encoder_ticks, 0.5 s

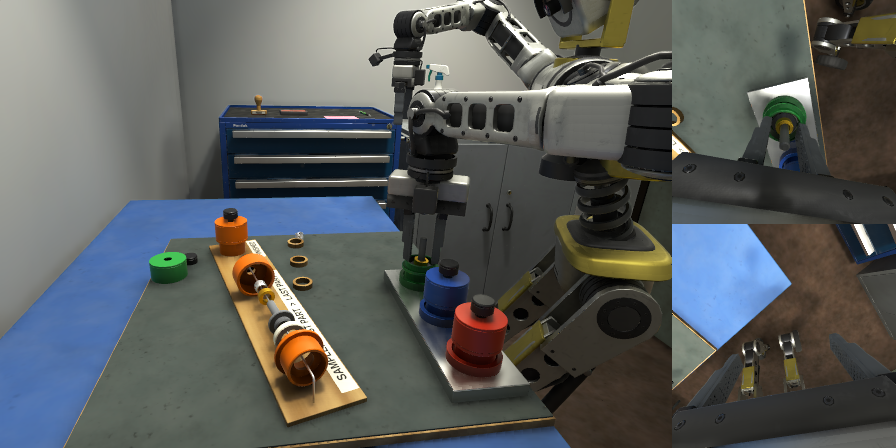R joints 137 38 -123 110 -56 79 -122, 391 -157 1045, 0 0 -100, 0 -100 0, 110. L joints 55 93 -60 139 88 -86 -43, 269 326 900, 0 0 -100, -100 0 0, 31. Torso joints 371. Base. Camera 218 941 1170, 28 -89 -35, -95 -30 3
3605,2475,653,3295,1409,2948,661,110,2673,3106,1367,3628,3045,1075,1554,31,371,0,0,2048

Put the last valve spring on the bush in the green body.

3605,2475,653,3295,1409,2948,661,110,2702,3105,1404,3628,3094,1029,1554,31,371,0,0,2048
